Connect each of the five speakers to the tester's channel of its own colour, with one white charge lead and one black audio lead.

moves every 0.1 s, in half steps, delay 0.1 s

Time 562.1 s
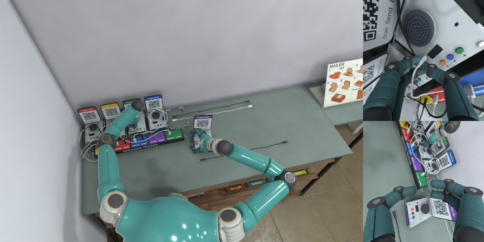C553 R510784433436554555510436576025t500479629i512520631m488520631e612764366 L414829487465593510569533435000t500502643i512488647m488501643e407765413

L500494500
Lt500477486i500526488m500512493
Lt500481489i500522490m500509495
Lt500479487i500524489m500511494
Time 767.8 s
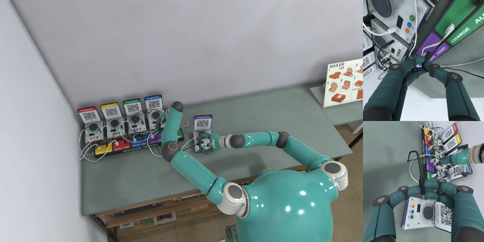C553 R520799436421554528483436575005t500487630i512509630m488509630e634794438 L464814469454589502565536433000t500509645i512495647m488502645e487753395

L500532500
L502532500
Rt500505497i500497498 L500522500
L500512500
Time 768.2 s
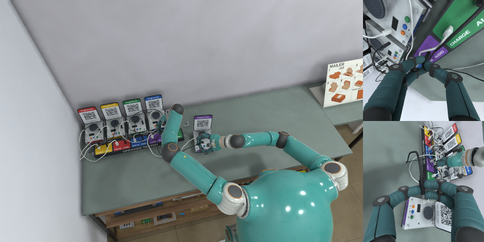C553 R520799436421554528483436575005t500487630i512509630m488509630e634794438 L464820469454589502565536433000t500509645i512495647m488502645e487755395

hold
L500502502
L498500508
L496500514
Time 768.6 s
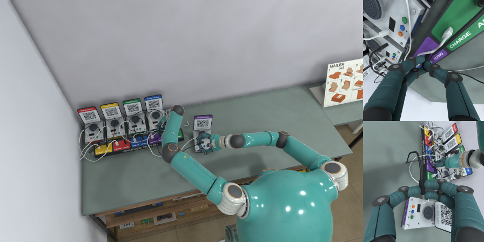C553 R520799436421554528483436575005t500487629i512509630m488509630e634794438 L464822469454589502565536433000t500509645i512495647m488502645e487756395

L498498512500502500500
hold
L502496494
L502496488
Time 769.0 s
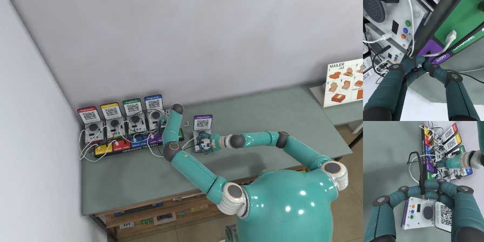C553 R520799436421554528483436575005t500487629i512509630m488509630e634794438 L464822471454589502565536433000t500509645i512495647m488502645e488756396

hold
L500500496
hold
hold
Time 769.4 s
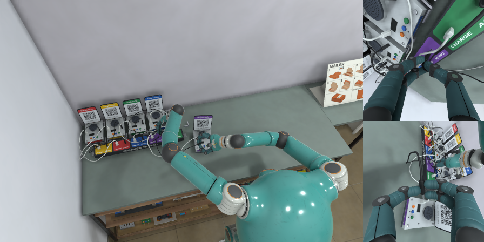C553 R520799436421554528483436575005t500487629i512509630m488509630e634794438 L464821470454589503565536433000t500509645i512495647m488502645e487756395

hold
hold
L498506500
L496510498500500498500
L496510498
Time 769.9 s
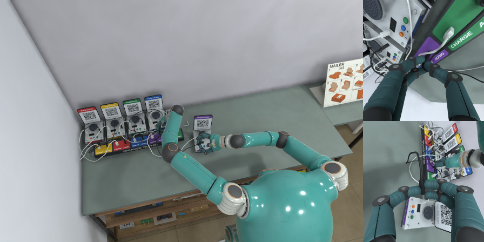C553 R520799436421554528483436575005t500487629i512509630m488509630e634794438 L464822469454589502565536433000t500509645i512495647m488502645e487756395

L496508498
L500512500
L500516500
L500512500
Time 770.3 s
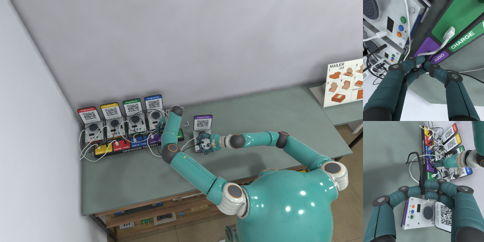C553 R520799436421554528483436575005t500487629i512509630m488509630e634794438 L463824469454589503565535433000t500508644i512495647m488502645e487757395

Lt500490496i500512495m500505498
Lt500488495i500514494m500506497
Lt500486493i500515493m500508496
L500506500t500483491i500518491m500510494
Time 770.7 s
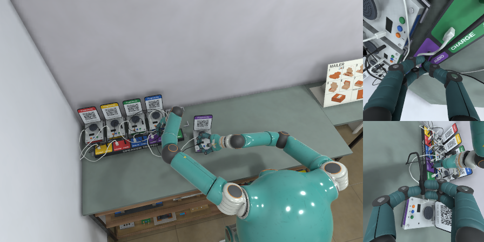C553 R520799436421554528483436575005t500487629i512509630m488509630e634794438 L463825469454589503565535433000t500508644i512494648m488502645e487758395

L500510498t500482490i500519490m500511493
L500512498m500511494
L500516498
L500518498
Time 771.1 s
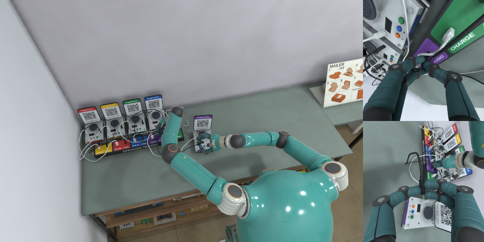C553 R521799436421554528483436575005t500487629i512509630m488509630e634794438 L463825469454589503565536433000t500507644i512494647m488503644e487758395

L500520498
L500522496
L498520496
hold
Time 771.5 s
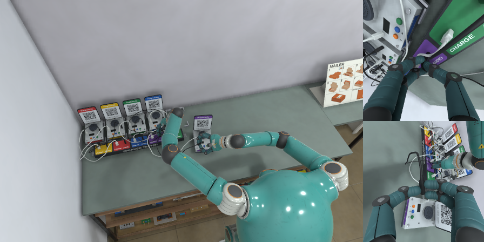C553 R521799436421554528483436575005t500487629i512509630m488509630e634794438 L463827469454589503565536433000t500507644i512494647m488503644e486758395

L498516498
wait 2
L498510498
L500506498
L500500500
L500496500
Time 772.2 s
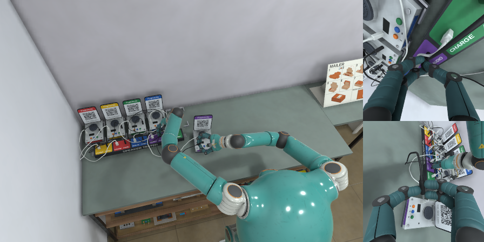C553 R520799436421554528483436575005t500487629i512509630m488509630e634794438 L464827469454589503565536433000t500507644i512494647m488503644e486758395

L500496500
Lt500488494i500515493m500506497
Lt500486493i500516492m500507496
Lt500484492i500518491m500509495
Lt500482490i500520490m500510494
L500502500
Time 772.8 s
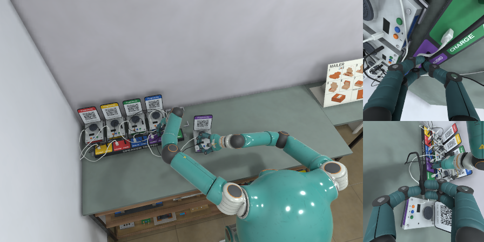C553 R520799436421554528483436575005t500487629i512509630m488509630e634794438 L463826469454589502565535433000t500507644i512494647m488503644e487758395

L500506500t500483491i500519491
Lt500490494i500511494m500502497
Lt500503499i500497498m500488501
Lt500513501i500487499m500478502
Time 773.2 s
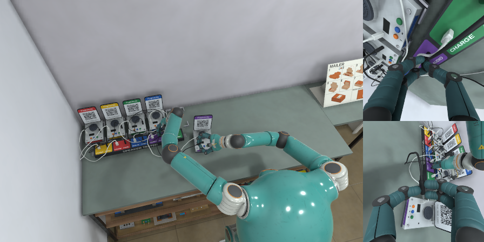C553 R520799436421554528483436575005t500487629i512509630m488509630e634794438 L463827469454589503565536433000t500507644i512494647m488503644e487758395

Rt500504498i500496498m500495498 Lt500515502i500486499m500477503
Lt500516502i500485500m500479502
Lt500507501i500493500m500491501
Lt500501501i500498501m500498501
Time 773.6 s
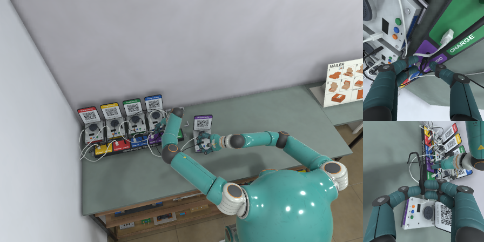C553 R520799436421554528483436575005t500487629i512509630m488509630e634794438 L463827469454589502565535433025t500522645i512480646m488479646e487759395

Lt500498500
Lm500502500
hold
hold
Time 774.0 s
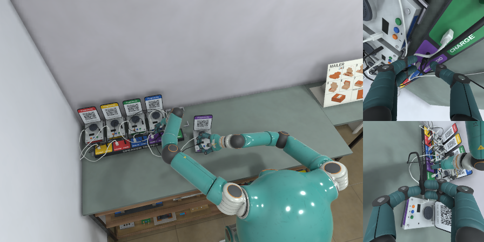C553 R520799436421554528483436575005t500487629i512509630m488509631e634794438 L463827469454589502565535433024t500521645i512480647m488479647e487759395

R502498504 L502492500
R502496508 L502482502
R504492512 L508470510
R506492516 L514464516
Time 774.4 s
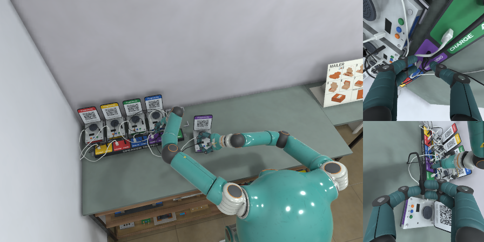C553 R521798437421554528483436575005t500487629i512509630m488509631e634794438 L464825469454589502565535433024t500521645i512480647m488480647e487758395

R506492516 L520460524
R506492514 L522456526t500497500i500503500m500503500
R506492514 L524444524t500495499i500504499m500504499
R506492516 L522434516502498498500t500497500i500503500m500503500
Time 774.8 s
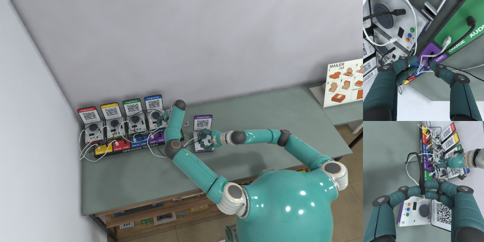C553 R522796440421554528483436575005t500487629i512509630m488509631e636792440 L468815475454589502565535433022t500520645i512481647m488481647e490755399

R504492516 L518440504508490488500t500494498i500506498m500505498
R504492516 L516452494514482480500t500501500i500500501m500499500
R504492516 L516458490516480476500t500501501i500500501m500500501
R506492516 L518460490516480474500
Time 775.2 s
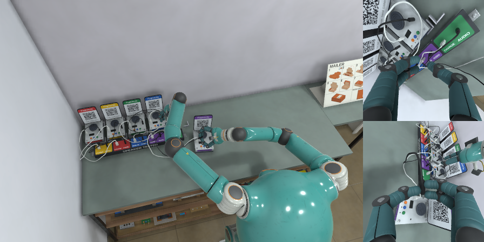C553 R523794444421554528483436575005t500487629i512509630m488509631e637791441 L473803475463593506574533442015t500516644i512484646m488484646e490749398

R506492516 L520462488517478472500i500499500m500500501
R506492516 L522464488515478472500
R506490514 L524464488513478472500
R506490514 L526466486511478472500
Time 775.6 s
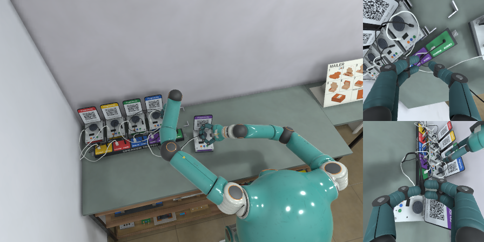C553 R524793448421554528483436575005t500487629i512509630m488509631e639789442 L478794473482597513588522458018t500518646i512483647m488483647e486746392

R506492516 L528468487511478472500
R504492516 L528470487509476472500
R504492516e502498502 L528470487509476470500
R506492516e502498502 L530472485507478470500
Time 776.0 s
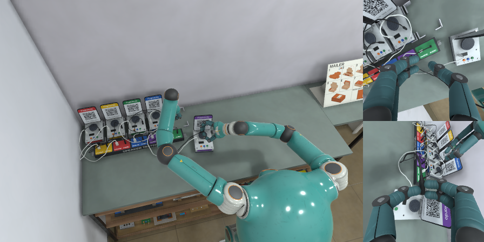C553 R525790451420554528483436575005t500487629i512509630m488509631e640788443 L485786470502598519598502478018t500518646i512483647m488483647e482744386

R506494516e504496502 L530474485505478470500
R506490516 L532474485505478470500
R506492514 L532476485503480470500
R506492514500500498500 L532476485503480468500
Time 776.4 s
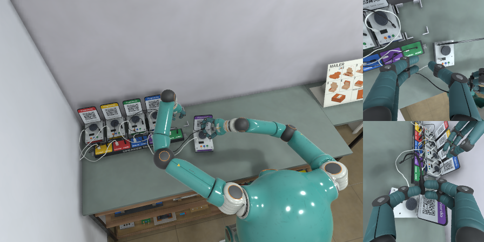C553 R527789454420554528483436575005t500487629i512509630m488509631e641787444 L492781467518595524598483492018t500518646i512483647m488483647e480744382

R506492516 L534476485501478468500
R506492516 L534480483499480468500e489496472
R504492516 L536482483499480468500
R504490516 L536480483497480468500
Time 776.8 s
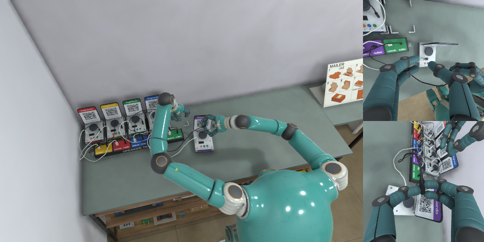C553 R528787458421554528482436575005t500487629i512509630m488509631e642785445 L500776463536589528591460507018t500518646i512483647m488483647e477744376

R506490516 L536484483495482468500
R506492516 L536486483495482468500
R506492516 L538490483495484468500
R506492514 L538494481495484468500
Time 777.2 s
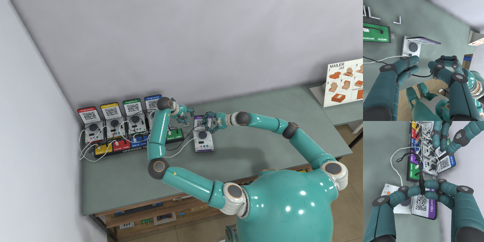C553 R529785461421554528482436575005t500487629i512509630m488509631e643783446 L509772460553579532577440522018t500518646i512483647m488483647e475744370

R504494512 L538500481494490478500
R502496508 L534502483496496488500
L522504490
hold
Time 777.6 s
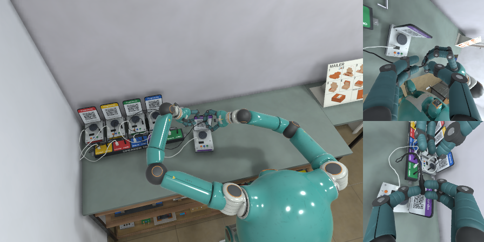C553 R530784464421554528483436575005t500487629i512509630m488509631e644782446 L517772456561572533566431529018t500518646i512483647m488483647e473745365

R500500500 L500500500500500500500
L498500500
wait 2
Rm500495496 L518508512506508512500
L534516525514514526500
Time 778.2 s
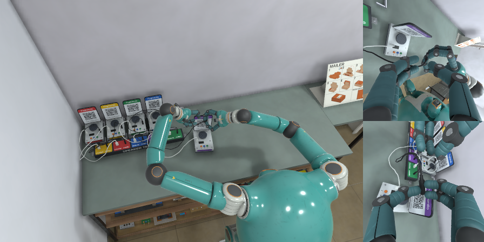C553 R530784464421554528483436575005t500487629i512509630m488509631e644782446 L517772456561572533566431529018t500518646i512483647m488483647e473745364

L534516523515516530500
L524512508513516530500
L518510492512514526500
L516512482510510518500
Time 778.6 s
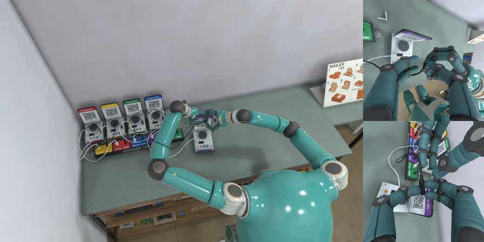C553 R530784464421554528483436575005t500487629i512509630m488509630e644782446 L523775459549580534582444514018t500518646i512483647m488483647e475744370

L516512482506506510500
L516512486
L512508492
L506506498
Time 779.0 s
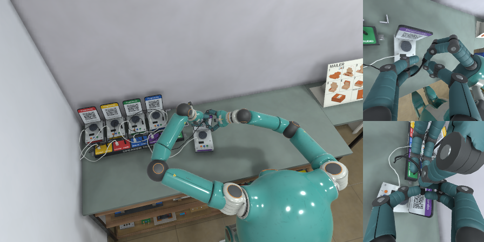C553 R530784464421554528482436575005t500487629i512509630m488509630e644782446 L527778456543583535587452507018t500518646i512483647m488483647e474744368

L502504500
hold
Lt500495500i500505500m500505500
Lt500494500m500506500
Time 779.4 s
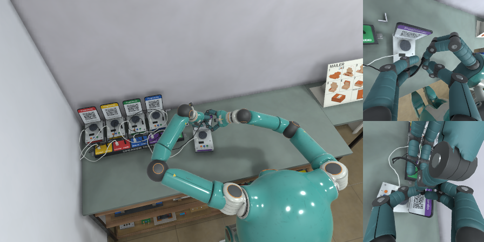C553 R530784464421554528482436575005t500487629i512509630m488509630e644782446 L527779456543583535587451507018t500518646i512483647m488483647e474744368

Li500506500
Lt500494500i500506500m500506500
Rm500496498 Lt500494500i500506500m500506500
Lt500494500i500506500m500506500
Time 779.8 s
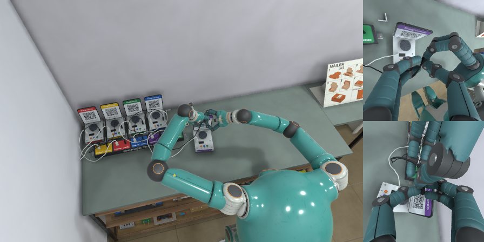C553 R530784464421554528482436575005t500487629i512509630m488509630e644782446 L527779456543583535587451507006t500512646i512489647m488488647e474744368

Lt500494500i500506500m500507500
Lt500499499i500501499m500507499
Lt500500499m500507499
Lt500490496i500510496m500507497
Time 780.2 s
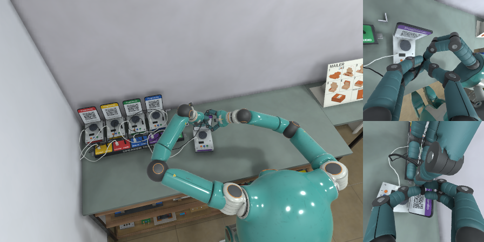C553 R530784464421554528483436575005t500487629i512509630m488509630e644782446 L527779456543583535587451507000t500508646i512491648m488496647e474744368

Lt500482492i500516494m500511494
Lt500476487i500520491m500515491
Lm500514492
hold
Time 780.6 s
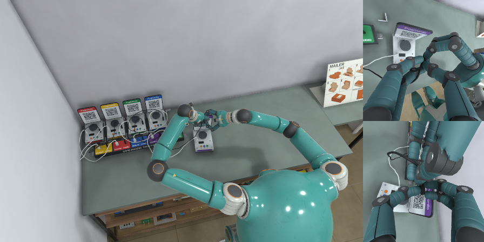C553 R530784464421554528482436575005t500487629i512509630m488509630e644782446 L527779456543583535587451507000t500505645i512492647m488500645e474744368

hold
Lt500480489m500511494
Lt500488492i500513493m500504496
Lt500502498i500500497m500492500
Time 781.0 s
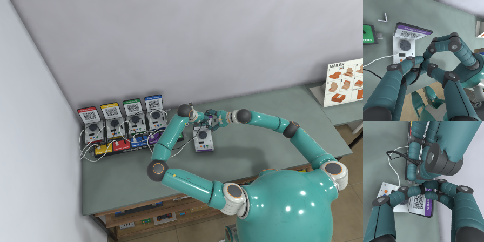C553 R530784464421554528483436575005t500487629i512509630m488509630e644782446 L527779456543583535587451507000t500505645i512492647m488501645e474744368

Lt500512500i500492499m500484502
Lt500513501i500490500m500483502
Lt500513501i500490501m500484502
Rt500503499i500498499m500497499 Lt500506501i500495501m500489501
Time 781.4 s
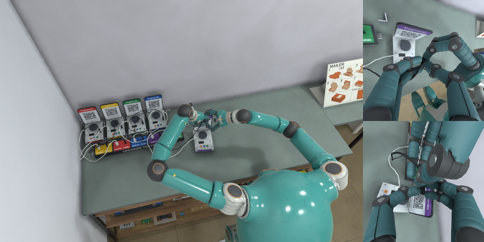C553 R530784464421554528483436575005t500487629i512509630m488509630e644782446 L527779456543583535587451507008t500513645i512487646m488489646e474744368

Lt500501500i500499500m500492500
L500500500m500499500
L500502498m500503500
Lt500496500i500504500
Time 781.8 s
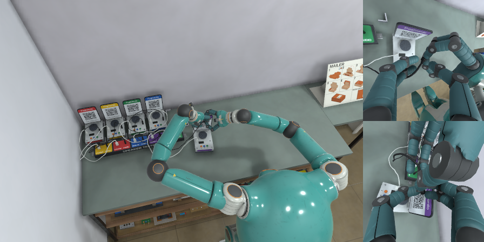C553 R530784464421554528483436575006t500486630i512509630m488509630e644782446 L527779456543583535587451507021t500519645i512482647m488478647e474744368

L500502498t500495500i500505500m500505500
Lt500495500i500505500m500505500e500494498
Lt500495500i500505500m500505500
Lt500495500i500505500m500505500
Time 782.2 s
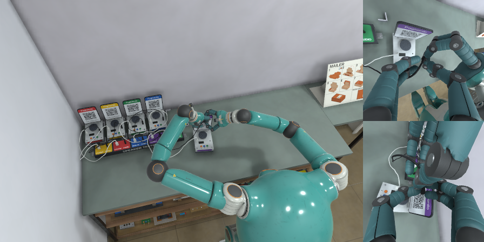C553 R530784464421554528482436575006t500486630i512509630m488509630e644782446 L527779455543583535587451507011t500514645i512487647m488484647e474743367

Lt500495500i500505500m500505500
Lt500495500i500505500m500506500
Lt500495500i500501500m500506500
Lt500495500m500506500
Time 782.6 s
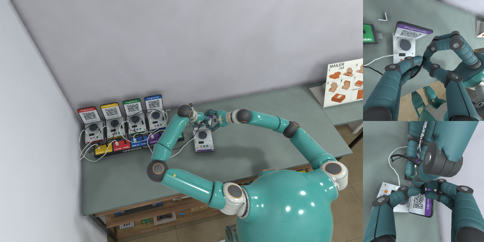C553 R530784464421554528483436575006t500486630i512509630m488509630e644782446 L527779455543583535587451507002t500509645i512491647m488488647e474743367

Lt500501500m500506500
L500500500m500506499
Lt500501499m500506499
Lt500495498i500505498m500503498
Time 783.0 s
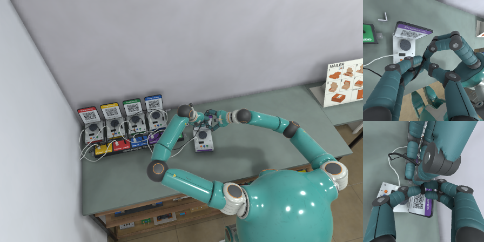C553 R530784464421554528483436575006t500486630i512509630m488509630e644782446 L527779455543583535587451507000t500508646i512490647m488494647e474743367

Lt500487494i500511496m500508496
Lt500480490i500516493m500512493
Lt500479489i500517492m500514493
Lt500480489
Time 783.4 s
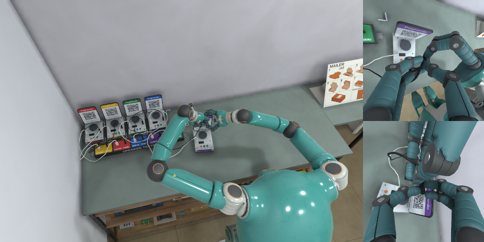C553 R530784464421554528483436575005t500486630i512509630m488509630e644782446 L527779455543583535587451507000t500505645i512491647m488498645e474743367

hold
Lt500484491i500515493m500510495
Lt500494496i500507496m500501498
Lt500508500i500496499m500489501
Lt500514501i500492500m500484502
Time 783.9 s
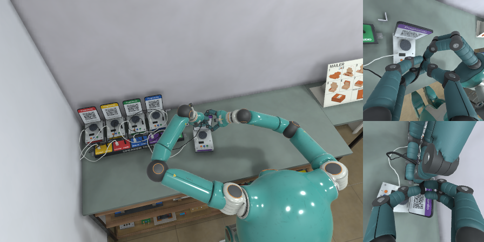C553 R530784464421554528483436575005t500486630i512509630m488509630e644782446 L527779455543583535587451507000t500504644i512491647m488499645e474743367

Lt500515501i500491500m500484502
Lm500486501
Lt500503500i500497500m500491500
Lm500496500
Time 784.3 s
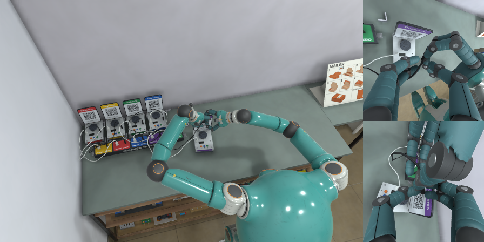C553 R530784464421554528482436575005t500486630i512509630m488509630e644782446 L527779455543583535587451507018t500519645i512483646m488483647e474743367

Li500501500m500502500
L500498502m500504500
Lt500496500i500504500m500505500
L502500502i500504500m500505500
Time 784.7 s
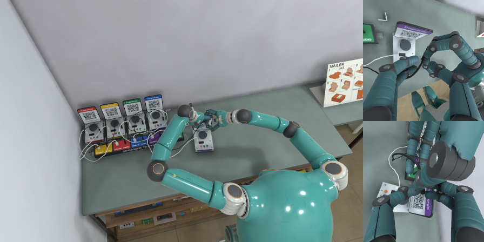C553 R530784464421554528482436575005t500486630i512509630m488509630e644782446 L527779455543583535587451507020t500519645i512483646m488481647e474743367

Lt500496500i500504500m500505500
Lt500496500i500505500m500505500
Lt500496500m500505500
Lt500496500i500505500m500505500
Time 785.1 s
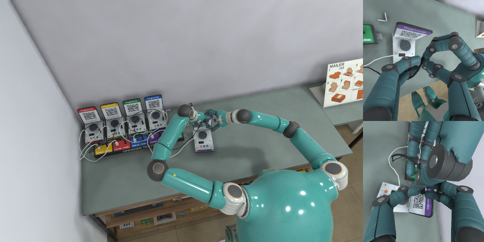C553 R530784464421554528483436575005t500486630i512509630m488509630e644782446 L528779456543583535587451507010t500514645i512487646m488486647e474743368

Lt500496500i500505500m500505500
Lt500496500i500505500m500505500
Lt500496500i500499500m500505500
Lt500496501m500506500
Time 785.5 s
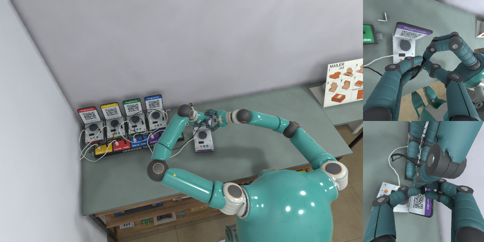C553 R530784464421554528483436575005t500486630i512509630m488509630e644782446 L527779456543583535587451507001t500510645i512491647m488491647e474743367

Lt500501500m500506499
L500500500m500506500
Lt500496498i500505498m500503498
Lt500489496i500509497m500506497
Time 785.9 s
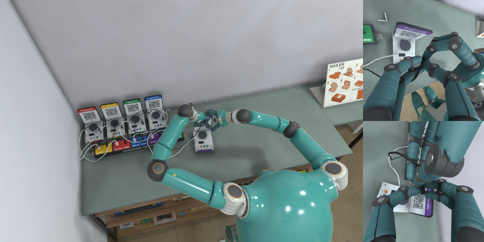C553 R530784464421554528483436575005t500486630i512509630m488509630e644782446 L528779456543583535587451507000t500509646i512489647m488497647e474743367

Lt500485494i500511496m500508495
Rt500504497i500499500
Lt500488494i500510496
Lt500488494i500511496
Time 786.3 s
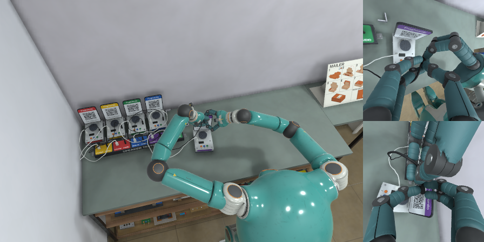C553 R530784464421554528482436575005t500486630i512509630m488509630e644782446 L528779456543583535587451507000t500505645i512491647m488498646e474743367

Li500511495m500508496
Rt500502499m500498499 Lt500487493i500512495
Rt500501500i500499500m500499500 Lm500509496
Rt500499500i500501500m500501500 Lt500486493
